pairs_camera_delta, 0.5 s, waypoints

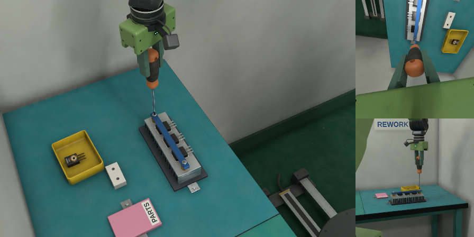R -57 -106 816, 0 64 76, -65 58 -49, 31. Base. Camera 769, -1 -65 -76

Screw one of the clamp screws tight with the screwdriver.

position x=-2 y=+3 z=+1 rotation rx=+0.3 ry=+30.4 rz=+35.7 grip=-30
